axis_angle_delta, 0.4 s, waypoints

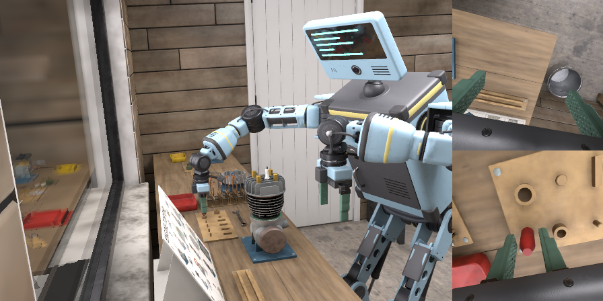R 517 -545 34, -1 0 -100, 34 94 -1, 31. L 507 207 263, 0 -1 -100, 34 94 -1, 110. Base. Camera 1253 959 672, -49 -84 -23, -86 51 -6

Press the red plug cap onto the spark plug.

right position: 0.0 0.0 0.0; rotation: 0.04 -0.30 -0.95 0.1; gripper: 0.0
left position: 0.0 0.0 0.1; rotation: -0.34 -0.94 0.09 0.1
base: 0.0 0.0 0.0
